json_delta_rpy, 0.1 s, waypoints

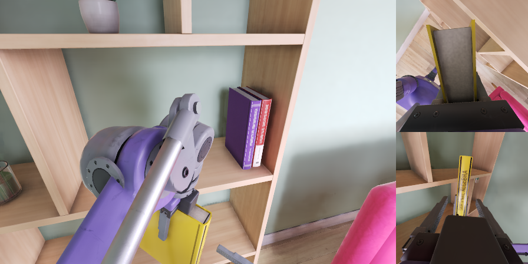R 307 -115 888, 70 70 14, -71 71 0, 70. L 385 -36 944, 15 15 -98, 71 -70 0, 32. Head -15 27. Camera 96 -24 1320, 86 -23 -46, -26 -97 0

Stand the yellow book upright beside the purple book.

{"right": {"position": {"x": 0.0, "y": -0.2, "z": 0.3}, "rotation": {"roll": -0.1, "pitch": 0.0, "yaw": 0.0}}, "left": {"position": {"x": 0.2, "y": -2.6, "z": 3.6}, "rotation": {"roll": -0.2, "pitch": 0.1, "yaw": 0.5}, "grip": 0.00}, "head": {"pan": 0.2, "tilt": 0.4}}
